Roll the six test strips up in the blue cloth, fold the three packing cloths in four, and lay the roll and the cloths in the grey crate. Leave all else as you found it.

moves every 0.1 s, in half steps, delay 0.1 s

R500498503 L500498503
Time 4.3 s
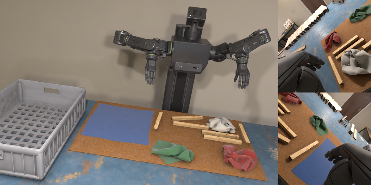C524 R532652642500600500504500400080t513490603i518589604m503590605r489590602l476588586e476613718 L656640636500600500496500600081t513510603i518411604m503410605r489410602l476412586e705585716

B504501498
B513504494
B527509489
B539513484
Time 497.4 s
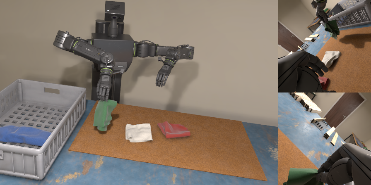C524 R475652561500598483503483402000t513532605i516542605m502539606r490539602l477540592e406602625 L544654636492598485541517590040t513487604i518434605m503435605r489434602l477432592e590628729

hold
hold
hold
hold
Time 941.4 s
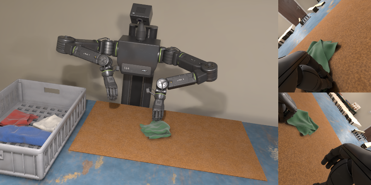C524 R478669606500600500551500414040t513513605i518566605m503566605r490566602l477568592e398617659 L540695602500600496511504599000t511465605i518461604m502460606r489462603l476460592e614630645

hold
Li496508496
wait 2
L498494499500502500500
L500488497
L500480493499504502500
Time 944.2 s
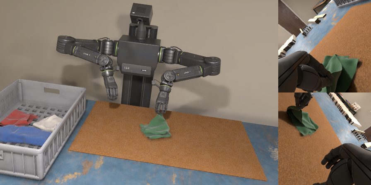C524 R478669606500600500551500414040t513513605i518566605m503566605r490566602l477568592e398617659 L543677591498600492523508597000t513463605i521462604m506459607r489462603l476460592e618622649

L512462472497506500500e499480504
L515466472497508500500
L518468471497508500500
L524468470500508500500
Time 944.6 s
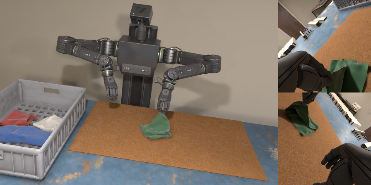C524 R478669606500600500551500414040t513513605i518566605m503566605r490566602l477568592e398617659 L545671586498600492527508596000t513463605i521462604m506459607r489462603l476460592e618618650

L526470470500508500500
L530474472500508500500
L531478473498508499500
L534480473498508499500
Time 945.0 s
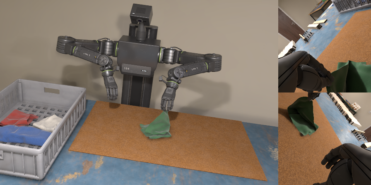C524 R478669606500600500551500414040t513513605i518566605m503566605r490566602l477568592e398617659 L550666580497600492532508595000t513463605i521462604m506459607r489462603l476460592e619617652

L534480473498508499500
L534480473499508502500
L536480474500508500500
L535480475500508500500
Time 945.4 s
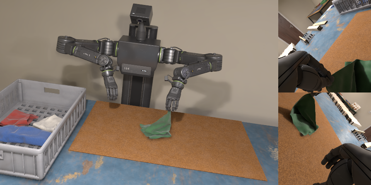C524 R478669606500600500551500414040t513513605i518566605m503566605r490566602l477568592e398617659 L556663575497600492536509593000t513463605i521462604m506459607r489462603l476460592e620617653

L531482478500508500500
L524486480
L518490486498504499500
hold
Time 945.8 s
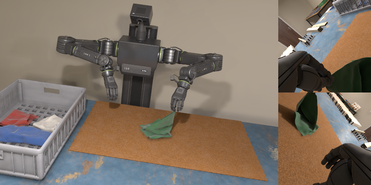C524 R478669606500600500551500414040t513513605i518566605m503566605r490566602l477568592e398617659 L561660571496600492540509591000t513463605i521462604m506459607r489462603l476460592e620617654

hold
hold
L500498503
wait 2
R504496498502502494500t500497499i500503500m500503500r500503500l500503500 L496488502499500502500
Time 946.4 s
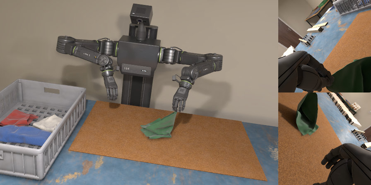C524 R478669606500600500551500414040t513513605i518566605m503566605r490566602l477568592e398617659 L563659570497600492541509591000t513463605i521462604m506459607r489462603l476460592e620617654

R507494493504504488500 L492478501
R512490486507506480500t500498500 L489464502
R514488483510508475500 L486456502496498502500e492480494
R515488482510508473500 L484450501
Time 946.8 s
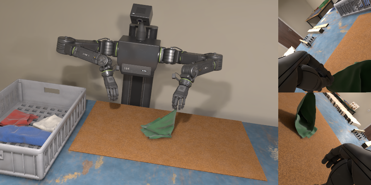C524 R480668605507600502549498413045t513510604i518568605m503568605r490569602l477571592e398618659 L561655570496600491541510591000t513463605i521462604m506459607r489462603l476460592e620617653

R517488480511510471500 L484450501494498501500
R517488480510510473500 L484450501496498502500
R518488481510510473500 L484450501496498502500
R518486481510508473500 L486450502496498502500
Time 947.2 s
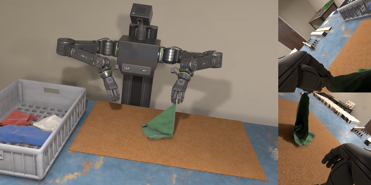C524 R484666601524597508543497410045t513510605i518569605m503569605r490569602l477571592e398620658 L559647569495599488540513591000t513463605i521462604m506459607r489462603l476460592e619613653

R518488481511508471500 L486450502494498501500
R518488481511510471500 L486450502493498503500
R518488481511510471500 L487450501
R518488481510510473500 L489448502496498502500
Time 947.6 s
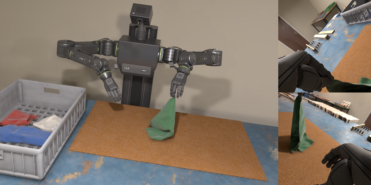C524 R488664598540591512538496408045t513510605i518569605m503569605r490569602l477571592e399623657 L556639569494599485538516591000t513463605i521462604m506459607r489462603l476460592e618611653

R518490481510510473500 L489448502496498502500e490476497
R517490483510510473500 L490448500494498501500
R517488483509510470500 L492448501493498503500
R517488483509508470500 L492448501494496501500
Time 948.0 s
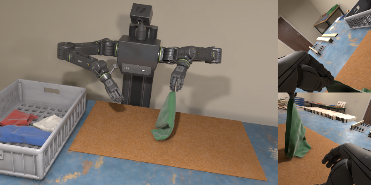C524 R491662594555582515532496405045t513510605i518569605m503569605r490569602l477571592e400626656 L555630569493598483537519591000t513463605i521462604m506459607r489462603l476460592e616607652

R518488481510508473500e508516489 L493448503496496502500
R520490482510508473500e510514490 L494448501496496502500
R520490482510510473500 L494448501493498503500
R520490482511510471500 L494450501494498501500
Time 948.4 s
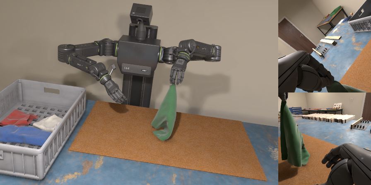C524 R495660591569570517527496404045t513510605i518569605m503569605r490569602l477571592e401629655 L554621569492598480535521591000t513463605i521462604m506459607r489462603l476460592e615604652

R518490481510510473500 L494450501494498501500
R517490483510508473500 L494452501496496502500
R515492486509508477500 L494458501
R513494489507506480500 L496466502497498500500
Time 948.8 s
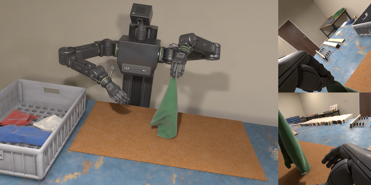C524 R499658587580557517521499402045t513510605i518569605m503569605r490569602l477571592e402632653 L553613568491597477533525591000t513463605i521462604m506459607r489462603l476460592e613601652

R510494493505506486500 L498474503497498500500
L498484503
hold
hold
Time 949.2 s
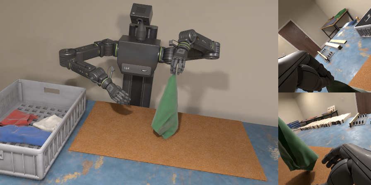C524 R500657586585550516518500402045t513510605i518569605m503569605r490569602l477571592e403635653 L552609568491597476532526591000t513463605i521462604m506459607r489462603l476460592e612600652

R500498503
hold
hold
hold
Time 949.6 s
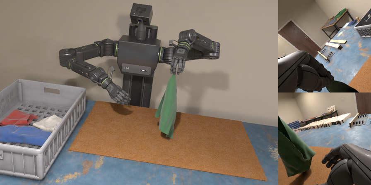C524 R500657586585550516518500402045t513510605i518569605m503569605r490569602l477571592e403635653 L552609568491597476532526591000t513463605i521462604m506459607r489462603l476460592e612600651

hold
hold
hold
hold
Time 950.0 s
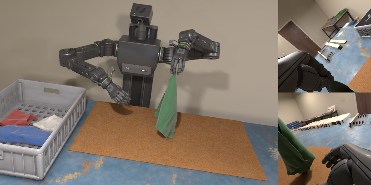C524 R500657586585550516518500402045t513510605i518569605m503569605r490569602l477571592e403635653 L552609568491597476532526591000t513463605i521462604m506459607r489462603l476460592e612600651

hold
hold
hold
hold
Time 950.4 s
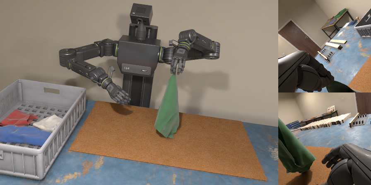C524 R500657586585550516518500402045t513510605i518569605m503569605r490569602l477571592e403635653 L552609568491597476532526591000t513463605i521462604m506459607r489462603l476460592e612600651

hold
hold
hold
hold
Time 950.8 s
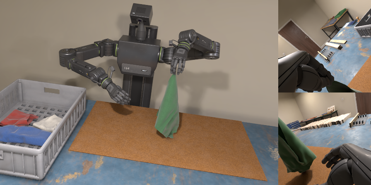C524 R500657586585550516518500402045t513510605i518569605m503569605r490569602l477571592e403635653 L552609568491597476532526591000t513463605i521462604m506459607r489462603l476460592e612600651

hold
hold
hold
hold
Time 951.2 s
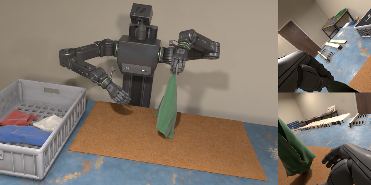C524 R500657586585550516518500402045t513510605i518569605m503569605r490569602l477571592e403635653 L552609568491597476532526591000t513463605i521462604m506459607r489462603l476460592e612600651

hold
hold
hold
hold
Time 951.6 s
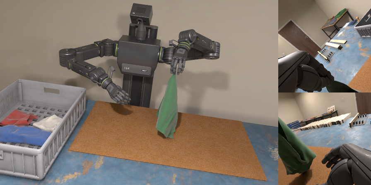C524 R500657586585550516518500402045t513510605i518569605m503569605r490569602l477571592e403635653 L552609568491597476532526591000t513463605i521462604m506459607r489462603l476460592e612600651

hold
hold
hold
hold
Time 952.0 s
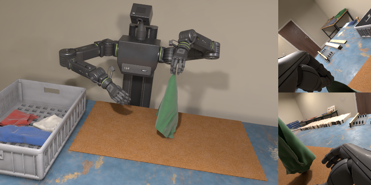C524 R500657586585550516518500402045t513510605i518569605m503569605r490569602l477571592e403635653 L552609568491597476532526591000t513463605i521462604m506459607r489462603l476460592e612600651

hold
hold
hold
hold
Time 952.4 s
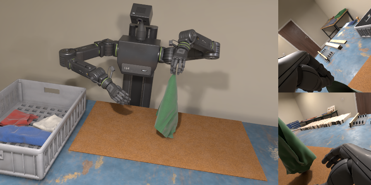C524 R500657586585550516518500402045t513510605i518569605m503569605r490569602l477571592e403635653 L552609568491597476532526591000t513463605i521462604m506459607r489462603l476460592e612600651

hold
hold
hold
hold
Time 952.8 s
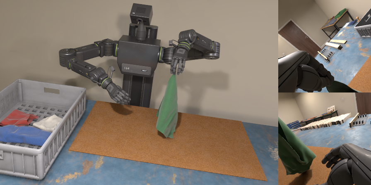C524 R500657586585550516518500402045t513510605i518569605m503569605r490569602l477571592e403635653 L552609568491597476532526591000t513463605i521462604m506459607r489462603l476460592e612600651

hold
hold
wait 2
R510498497t500505500i500495500m500496500r500496500l500496500
R521500491499502502500t500510500i500490500m500490500r500490500l500490500
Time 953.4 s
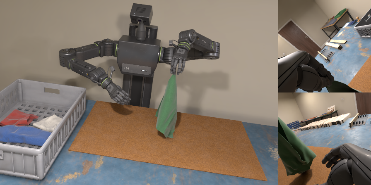C524 R500657586585550516518500402045t513510605i518569605m503569605r490569602l477571592e403635653 L552609568491597476532526591000t513463605i521462604m506459607r489462603l476460592e612600651

R538500481499504504500t500504499i500498500m500499500r500494500l500494500
R550502471499506504500t501514497i500494499m500497499r500495500l500495500
R560502467498506506500t500503500i500497500m500497500r500497500
R565502463498508506500r500497500l500497500e563476456
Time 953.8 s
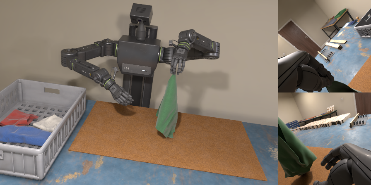C524 R506657582584552514517500401031t513519604i518562605m503564605r490561602l477563592e408633648 L552609568491597476532526591000t513463605i521462604m506459607r489462603l476460592e612600651

R567502461498508506500t499498502i500498501m500496501
R568502463498508506500t500506499i500497500m500499500
R568508467498508506500t502518495i500491498m500496499
R568514473498506506500t500499500i500499500m500499500
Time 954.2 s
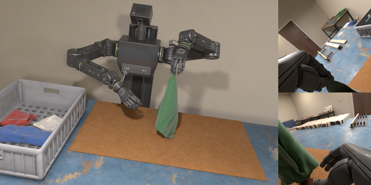C524 R517658575583555511513500401023t513522605i518558605m503559605r490558602l477560592e419630641 L552609568491597476532526591000t513463605i521462604m506459607r489462603l476460592e612600651

R564520482i500502500
R557526492
R547526499499502502500e544512487
R538524505e538510488
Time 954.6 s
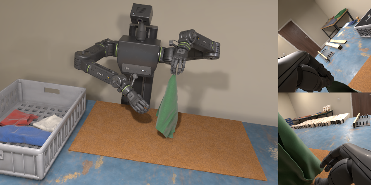C524 R529661571582557509511500401022t513522604i518557605m503558605r490558602l477560592e430631636 L553609568491597476532526591000t513463605i521462604m506459607r489462603l476460592e612600651

R528518505500502500500 Le497496500
R518514506
R509506504
hold
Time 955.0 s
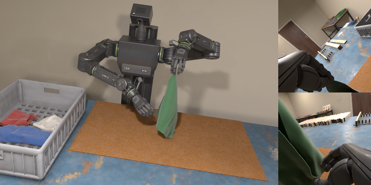C524 R534665571581557508510500400023t512521605i518557605m503558605r490558602l477560592e435633635 L553609568491597476532526591000t513463605i521462604m506459607r489462603l476460592e612599652

hold
hold
hold
hold
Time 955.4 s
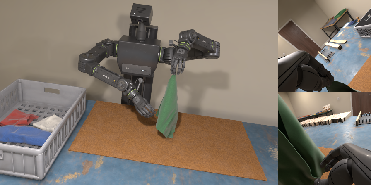C524 R535666571582557508510500400023t512521605i518557605m503558605r490558602l477560592e436633635 L552609568491597476532526591000t513463605i521462604m506459607r489462603l476460592e612599652

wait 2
R504502505
R509506504
R514508505
R514510505
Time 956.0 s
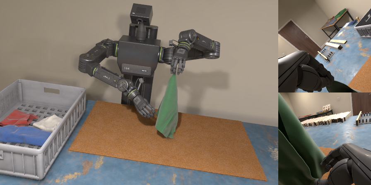C524 R536666571582557508510500400023t512521605i518557605m503558605r490558602l477560592e436633635 L552609568491597476532526591000t513463605i521462604m506459607r489462603l476460592e612599652

R514510508
R514512508
R514510508
R513508509
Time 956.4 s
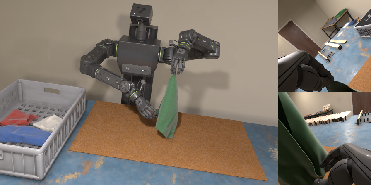C524 R539668572582557508510500400023t512521605i518557605m503558605r490558602l477560592e438635634 L552609568491597476532526591000t513463605i521462604m506459607r489462603l476460592e612599652

R512506511
R512506511
R509504509
hold
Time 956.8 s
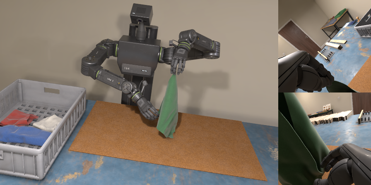C524 R541670573582557508510500400023t512521605i518557605m503558605r490558602l477560592e440637634 L552609568491597476532526591000t513463605i521462604m506459607r489462603l476460592e612599652

hold
hold
hold
hold
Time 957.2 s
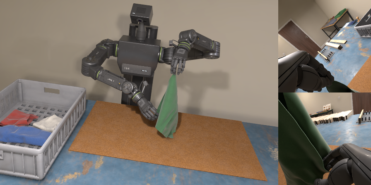C524 R542670573582557508510500400023t512521605i518557605m503558605r490558602l477560592e440638634 L552609568491597476532526591000t513463605i521462604m506459607r489462603l476460592e612599652

hold
R498498503
hold
hold
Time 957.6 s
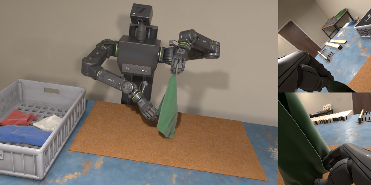C524 R542670573582557508510500400023t512521605i518557605m503558605r490558602l477560592e440638634 L552609568491597476532526591000t513463605i521462604m506459607r489462603l476460592e612599652

hold
hold
hold
hold
